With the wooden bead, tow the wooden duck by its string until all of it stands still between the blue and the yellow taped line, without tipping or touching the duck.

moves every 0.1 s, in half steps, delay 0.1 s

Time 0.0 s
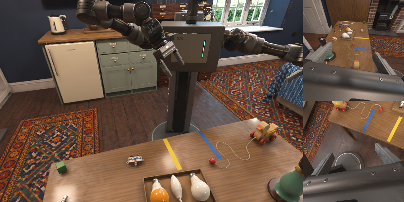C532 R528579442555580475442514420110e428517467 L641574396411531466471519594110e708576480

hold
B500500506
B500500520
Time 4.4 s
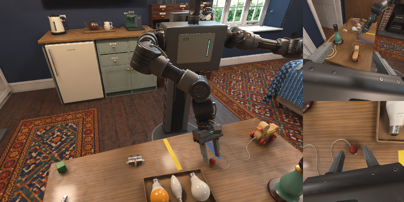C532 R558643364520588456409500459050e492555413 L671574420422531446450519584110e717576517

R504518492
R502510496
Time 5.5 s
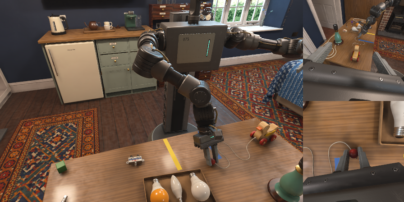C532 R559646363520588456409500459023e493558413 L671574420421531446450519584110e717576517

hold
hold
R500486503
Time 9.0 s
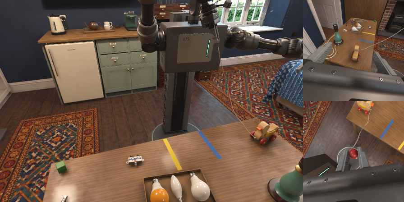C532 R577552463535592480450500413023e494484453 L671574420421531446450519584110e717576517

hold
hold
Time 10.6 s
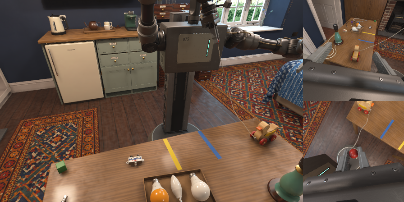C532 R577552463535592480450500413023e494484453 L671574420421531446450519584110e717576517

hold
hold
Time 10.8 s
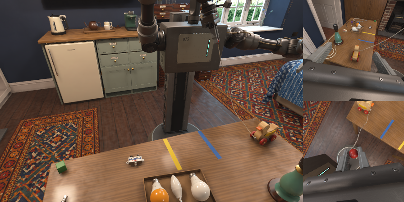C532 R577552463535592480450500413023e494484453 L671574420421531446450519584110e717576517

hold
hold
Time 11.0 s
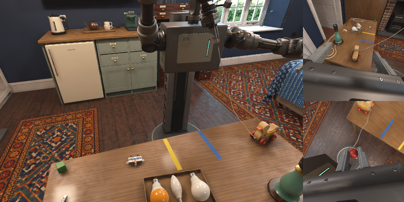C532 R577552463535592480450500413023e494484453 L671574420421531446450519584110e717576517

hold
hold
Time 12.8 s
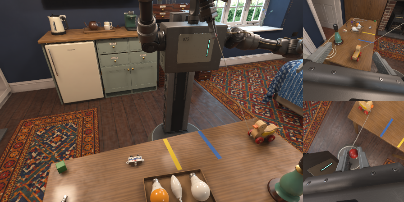C532 R574547467535592480450500413023e491481457 L671574420421531446450519584110e717576517

hold
R488502494500502500500
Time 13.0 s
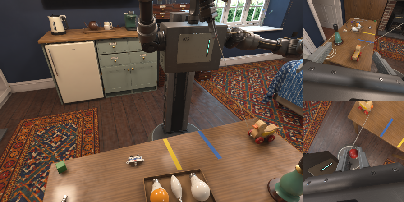C532 R574547467535592480450500413023e491481457 L671574420421531446450519584110e717576517

R475506486499504498500
R454514469499508498500
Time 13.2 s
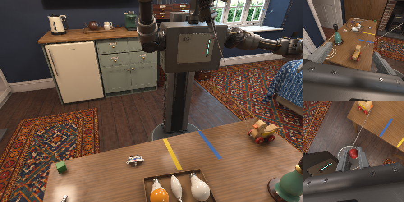C532 R572547466535591479449500414023e489482456 L672574420421531446450519584110e717576517

R434522456500512500500
R424530444500516500500
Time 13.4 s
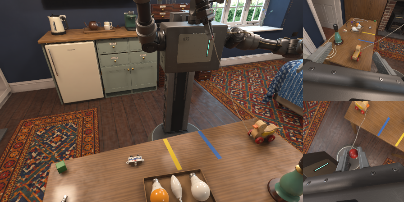C532 R566549462535591478446500416023e483484454 L672574420421531446450519584110e717576517

R415536435500518500500
R415540432500516500500e417540480
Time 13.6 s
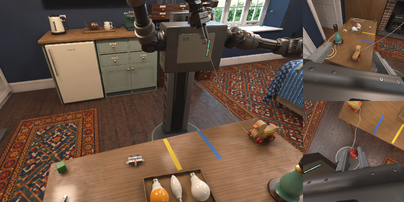C532 R557553455533591476440500420023e475488451 L671574420421531446450519584110e717576517

R419544430498516501500
R422546428498518501500
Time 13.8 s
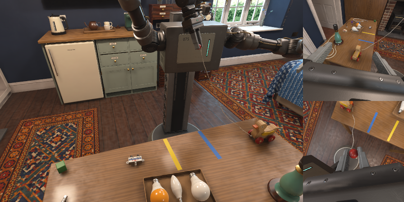C532 R549558447532591474436500423023e466493449 L671574420421531446450519584110e717576517

R426550427497518500500e431540495
R430552425499518498500e434540500
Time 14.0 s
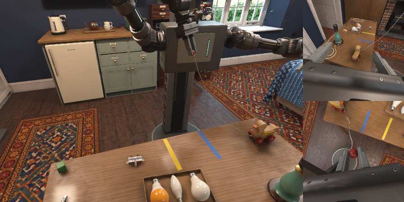C532 R541563440530591471431500428023e459498447 L671574420421531446450519584110e717576517

R431554426497518500500e441538500
R434556424498518501500e450540496
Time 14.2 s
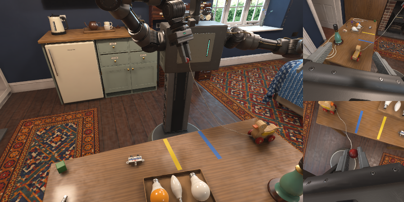C532 R534569432529591469427500432023e452502447 L671574420422531446450519584110e717576517

R439560423498518501500e455548488
R442562421497518500500e460558482
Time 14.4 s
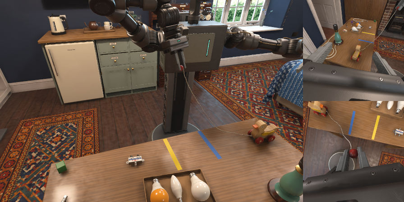C532 R527575424526591467422500437023e448507446 L671574420422531446450519584110e717576517

R445562422497518500500e463562479
R446564420497518500500e468562479
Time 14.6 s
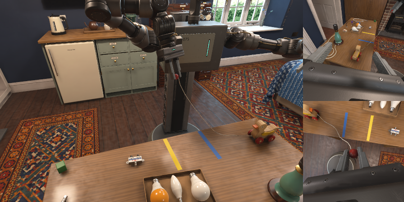C532 R521582416525591465419500442023e444514444 L671574420422531446450519584110e717576517

R450566418497518500500e473562480
R455568419497518500500e479558481
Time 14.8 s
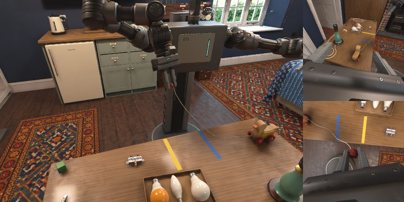C532 R516589407523590464415500447023e441520442 L671574420422531446450519584110e717576517

R458570420497518500500e486556480
R460570418497518500500
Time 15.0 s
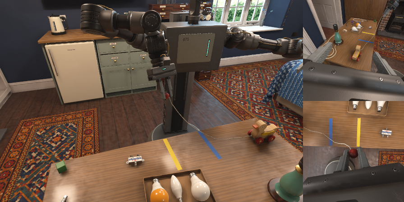C532 R511596399520590462412500453023e439526440 L671574420422531446450519584110e717576517

R460572418497518500500
R462572419497518500500
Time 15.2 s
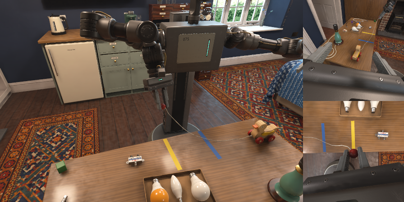C532 R507604391518590461409500458023e438532438 L671574420422531446450519584110e717576517

R467572418496518498500
R472570422496516498500
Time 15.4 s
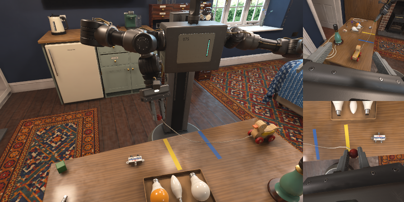C532 R503612382516590459407500464023e438538435 L671574420422531446450519584110e717576517

R472568426497516500500
R478556437497514500500
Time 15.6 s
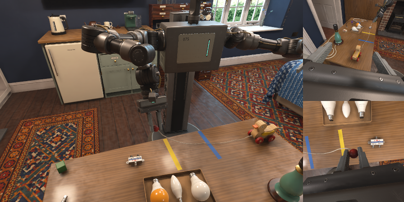C532 R501618377514590458405500468023e439541434 L671574420422531446450519584110e717576517

R485544452499510498500
R493530466499506498500
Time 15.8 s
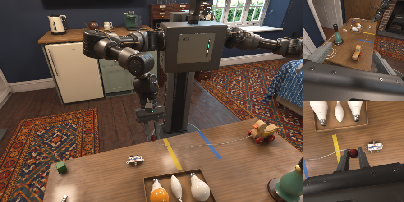C532 R498624370512590457404500473023e441546432 L671574420422531446450519584110e717576517

R497518478497504500500
R497506490
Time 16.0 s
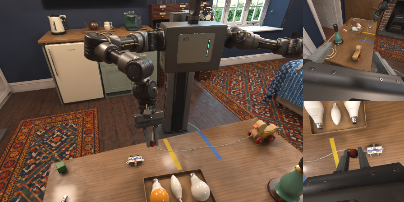C532 R498627367511589457403500475023e441548431 L671574420422531446450519584110e717576517

R500500497
hold
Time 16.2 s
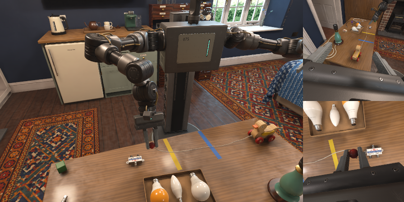C532 R498627367511589456403500475023e441548431 L671574420422531446450519584110e717576517

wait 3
R502500499
hold
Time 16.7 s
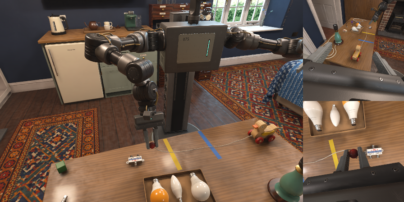C532 R498627367511589456403500475023e442548431 L671574420421531446450519584110e717576517

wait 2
R497498500500502500500
R492498499
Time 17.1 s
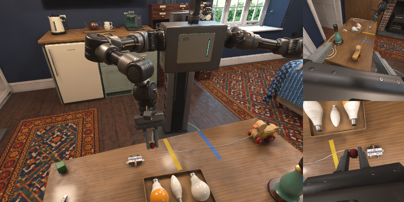C532 R498627366511589456403500475023e442548431 L671574420421531446450519584110e717576517

R483498497500504500500
R474500494500506500500
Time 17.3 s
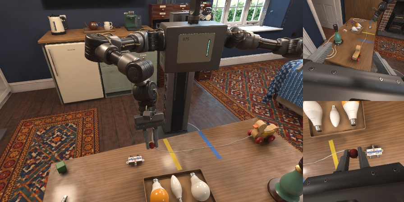C532 R497627366511589456403500476023e441548431 L671574420421531446450519584110e717576517

R464500491500508500500
R456498490500510500500
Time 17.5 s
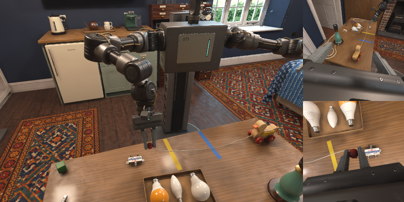C532 R494627365510589456402500479023e440548432 L671574420421531446450519584110e717576517

R448498488497512500500
R438498485497514500500
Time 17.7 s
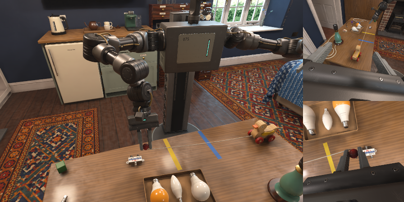C532 R489626364508589455402500482023e437549434 L671574420421531446450519584110e717576517

R435498485498516501500
R435498485498516501500
